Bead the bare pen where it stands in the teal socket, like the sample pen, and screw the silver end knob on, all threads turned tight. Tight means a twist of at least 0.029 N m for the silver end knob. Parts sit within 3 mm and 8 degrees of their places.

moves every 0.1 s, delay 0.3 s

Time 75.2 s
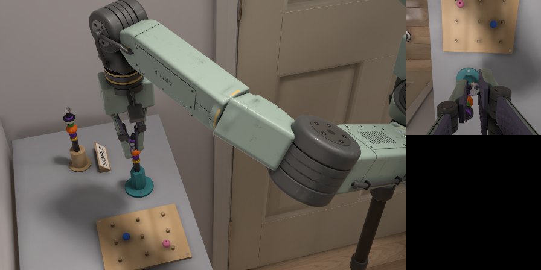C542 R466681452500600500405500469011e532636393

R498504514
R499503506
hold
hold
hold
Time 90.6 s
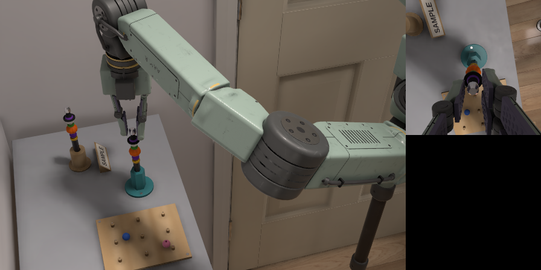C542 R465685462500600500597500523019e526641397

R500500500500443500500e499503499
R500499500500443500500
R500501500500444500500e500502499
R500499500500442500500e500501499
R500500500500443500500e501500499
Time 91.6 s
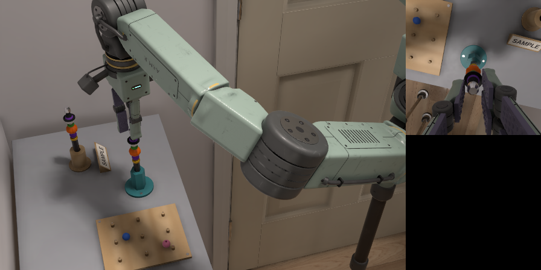C542 R465685462500600500433500575019e526641397

R500499500500443500500e503493501
R500499500500447500500e501499500
R500500500500467500500
R500501500500487500500
hold
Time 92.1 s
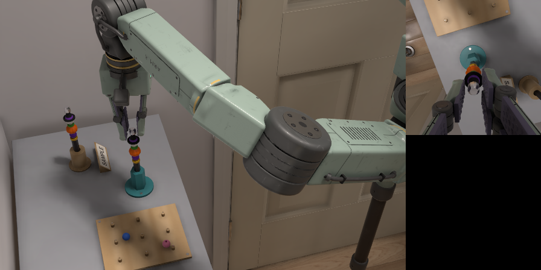C542 R465685462500600500402500481019e526640397

R500500500
R500500500500501500489
hold
hold
hold
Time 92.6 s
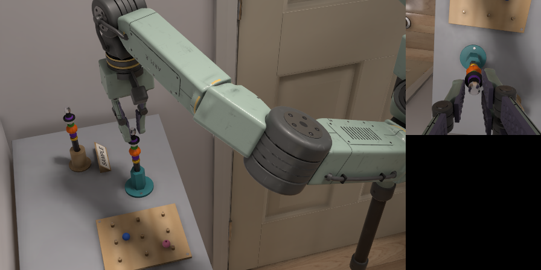C542 R465685462500600500408500462018e527640397

R500500500500504500500
R500500500500523500500
R500500500500543500500
R500500500500555500500e492517498
R500500500500557500500
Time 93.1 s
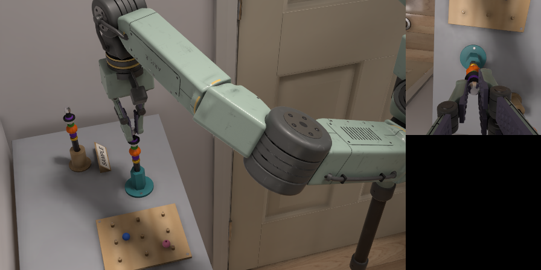C542 R465685462500600500403500474011e526641397

R500500500500556500500
R500500500500557500500
R500500500500557500500
R500500500500557500500
R500500500500557500500e499502500
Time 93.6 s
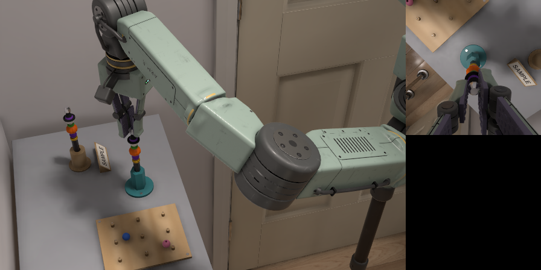C542 R465685462500600500420500560011e523648396

R500500500500558500500
R500500500500557500500
R500500500500557500500e501498500
R500500500500557500500
R500500500500557501500e501498499
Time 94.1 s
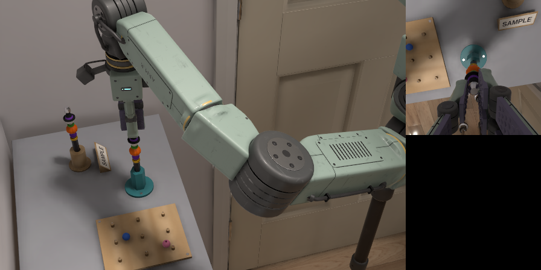C542 R465685462500600500522500598011e521652397

R500501500500556500500e502496499
R500500500500557500500
R500500500500557500500e498503501
R500500500500557500500e501498500
R500500500500557500500
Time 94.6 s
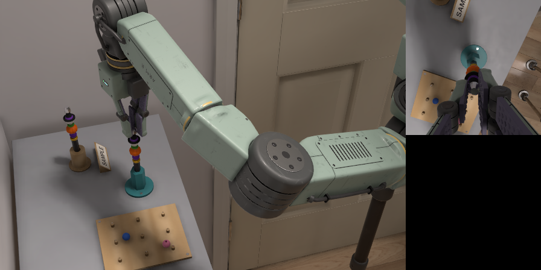C542 R465685462500600500591500541011e522650396

R500500500500557500500e499503500
R500500500499556500500e501497501
R500500500499557500500
R500499500500557500500e499502500
R500500500500557500500e501497500
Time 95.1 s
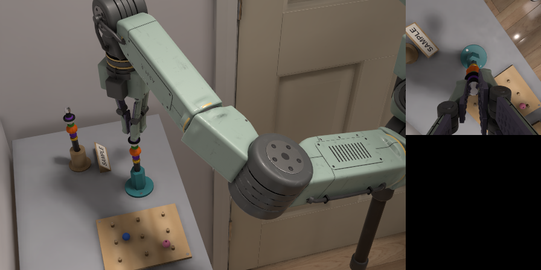C542 R465685462500600500582500443011e522650397

R500500500500557500500
R500500500500557500500
R500500500500557500500
R500500500500553500500e501497500
R500500500499535500500
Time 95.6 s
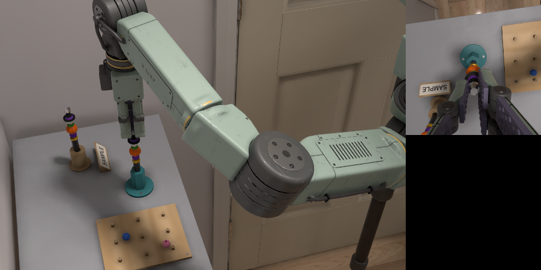C542 R465685462500600500493500400011e521652397

R500499499500513500500
hold
R500500500500500500500
hold
R500500500500495500510
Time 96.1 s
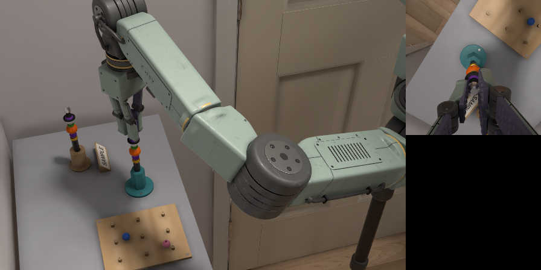C542 R465685462500600500437500423011e521652396

R500500500500475500508e504491499
R500500500500454500500
R500499500500445500500
R500500500500444500500
R500500500500442500500
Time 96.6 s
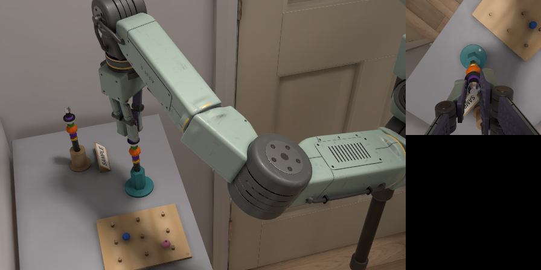C542 R465685462500600500467500406019e522649396

R500500500500443500500
R500500500500442500500
R500500500500443500500e503495500
R500499500500442501500
R500500500501443500500e501501499
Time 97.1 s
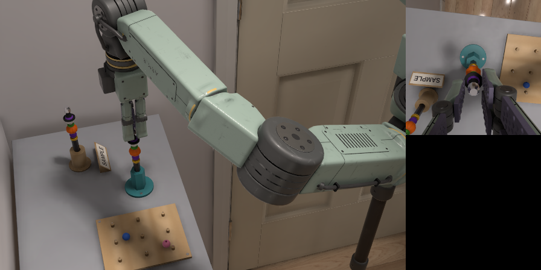C542 R465685462500600500554500416019e525642397

R500500499501442500500e500501499
R500501499500442500500e498505499
R500500500500442500500e499501500
R500500501500443500500e500500500
R500499500500443500500e500501500
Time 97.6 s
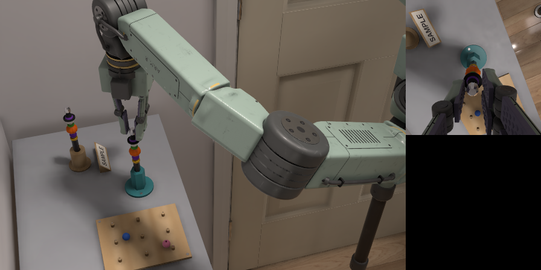C542 R465685461500600500600500505019e526642397

R500500500500443500500
R500500500500442500500e500502499
R500499500500442500500
R500501500500443500500e499502499
R500500500500442500500e500501500
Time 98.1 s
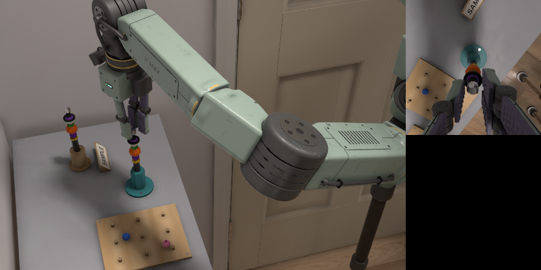C542 R465685462500600500547500588019e526641397

R500501500500442500500e500501500
R500500500500443500500e500500500
R500499500500442500500
R500500500500444500500e499503499
R500500500500443500500
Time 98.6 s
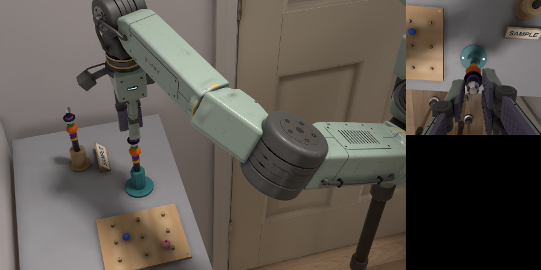C542 R465685462500600500448500585019e526642397

R500501500500443500500
R500499500500442500500e503495501
R500499500500447500500e500502499
R499501500500468500500
R500500500
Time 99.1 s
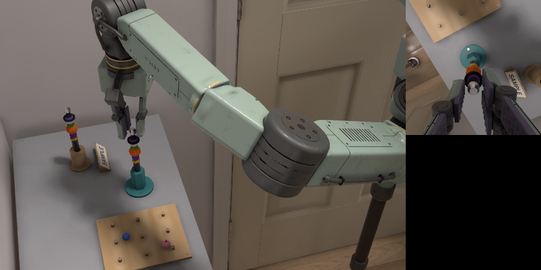C542 R465685462500600500400500499019e527639398

hold
hold
R500500500500500500489
hold
hold
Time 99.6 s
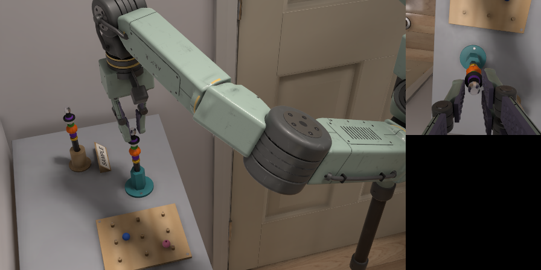C542 R465685462500600500408500461019e527640398

hold
hold
hold
R500500500500505500500
R500500500500525500500
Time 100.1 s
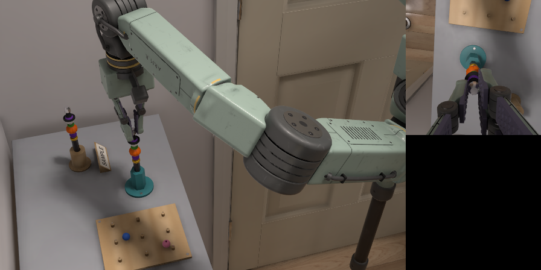C542 R465685462500600500408500461011e527639398

R500500500500546500500
R500500500500555500500
R500500500500557500500
R500500500500556500500e492517499
R500500500500557500500
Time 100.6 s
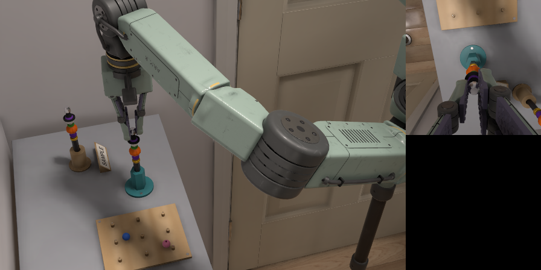C542 R465685462500600500400500505011e525643397

R500501500500558500500
R500501500500558500500
R500500500500557500500e499501501
R500500500500557500500
R500500500500557500500
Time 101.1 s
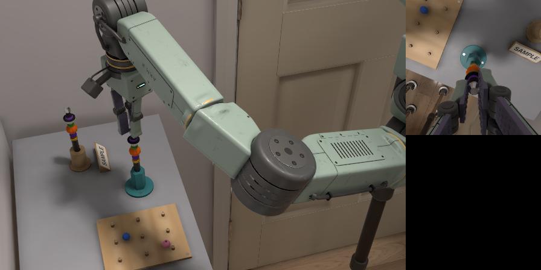C542 R465685462500600500453500588011e522651396

R500500500500557500500e501497500
R500500500500557500500
R500500500499556500500
R500501500500558500500e501497500
R500500500500558500500
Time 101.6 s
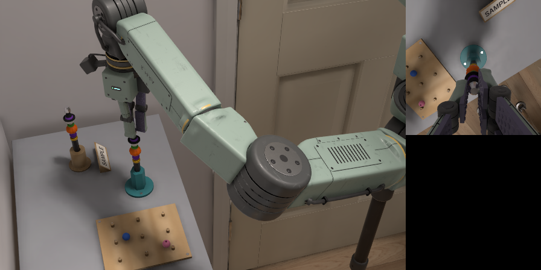C542 R465685462500600500551500586011e522651396

R500500499500558500500
R500500500500557500500e500499500
R500500500500557500500
R500500500500557500500e501498500
R500501500500557500500e502496500
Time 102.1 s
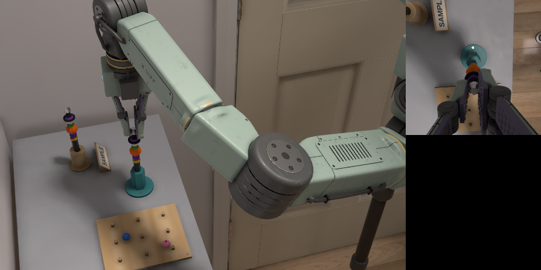C542 R465685462500600500600500500011e521651396

R500500500499557500500
R500500500499556500500e499501501
R500500500500558500500e500498501
R500500500500557500500
R500500500500558500500
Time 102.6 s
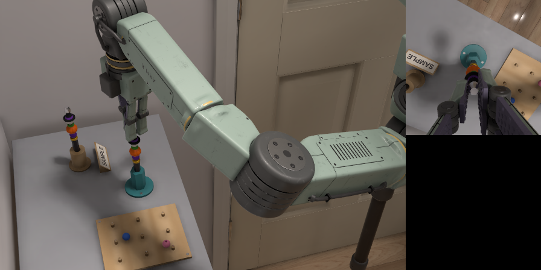C542 R465685462500600500551500414011e522651397

R500500500500557500500
R500500500500552500500e499503500
R500500500500532500500
hold
hold
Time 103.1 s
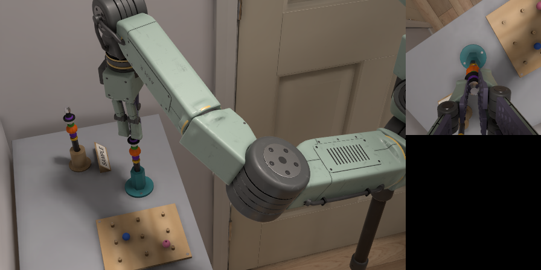C542 R465685462500600500453500412011e521653397

R500500500500500500508
hold
hold
R500501500
R500501500500499500500
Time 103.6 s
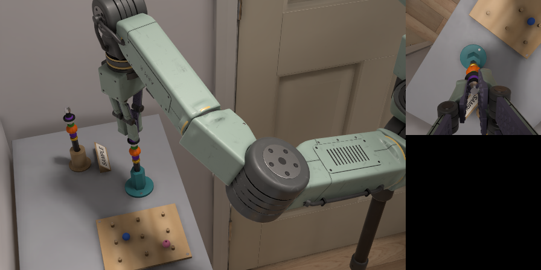C542 R465685462500600500437500422017e521653397

R500500500500486500500
R500500500500465500500
R500500500500451500500
R500500500500447500500
R500499500500446500500
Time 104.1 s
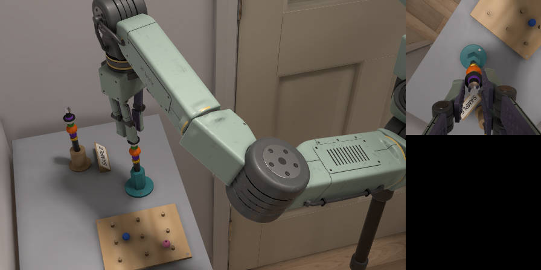C542 R465685462500600500457500410019e521652396

R500499500500446500500
R500500500500446500500e507484501
R500500500500445500500
R500500500500446500500
R500500500501447500500e504493500
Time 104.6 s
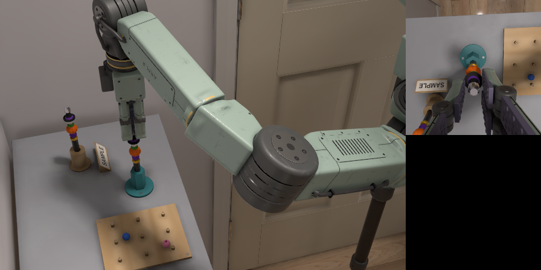C542 R465685462500600500541500409019e524645397

R500500500501445500500e501499499
R500500499500446500500
R500500500500445500500e499502500
R500500500500445500500
R500501500500446500500e498504499
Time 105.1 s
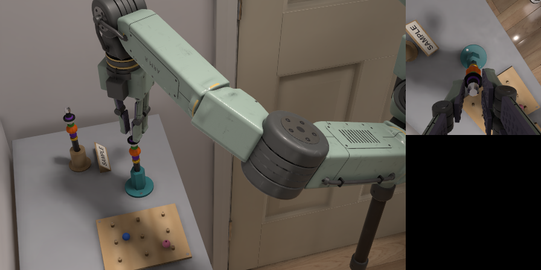C542 R465685462500600500600500493019e526641397

R500499499500446500500e499501499
R500500500500446500500e499502499
R500500500500446500500e500501500
R500500501500445500500
R500500500500445500500e500500500
